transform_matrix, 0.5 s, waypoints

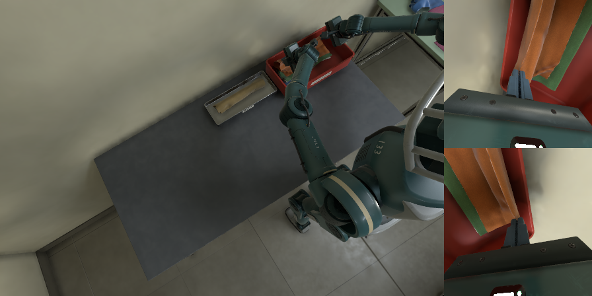R 663 -291 96, 56 0 -83, 83 -1 56, 2. L 657 -73 96, 56 -2 -83, -83 1 -56, 2. Base. Camera 128 476 1133, 30 -8 -95, -52 -85 -9
right matrix: 0.004 0.826 0.564 0.663 1.000 -0.006 0.002 -0.291 0.005 0.564 -0.826 0.096; gripper: 0.002
left matrix: -0.020 -0.825 0.565 0.657 -1.000 0.011 -0.020 -0.073 0.011 -0.565 -0.825 0.096; gripper: 0.002
base: 0.000 0.000 0.000

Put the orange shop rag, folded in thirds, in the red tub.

right matrix: 0.003 0.848 0.530 0.637 1.000 -0.005 0.001 -0.291 0.003 0.530 -0.848 0.075; gripper: 0.001
left matrix: -0.018 -0.849 0.529 0.631 -1.000 0.009 -0.020 -0.072 0.012 -0.529 -0.849 0.075; gripper: 0.001
